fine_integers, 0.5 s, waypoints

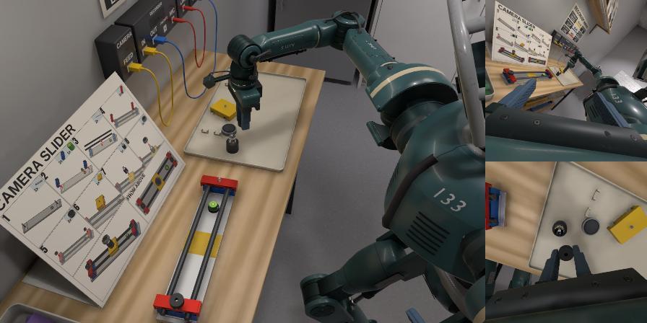R 354 -435 92, 0 -1 -100, 20 -98 1, 26. L 307 243 307, 19 -97 -13, -88 -22 42, 110. Base. Camera 482 395 792, -11 -69 -71, -99 15 0
35396,-43507,9176,31183,3169,26,2585,30745,24251,30699,16013,-8187,9717,11000,0,0,0

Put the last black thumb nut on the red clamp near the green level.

40638,-32194,9137,31161,3109,-138,0,30750,24259,30696,16008,-8185,9717,11000,1,-10,-1
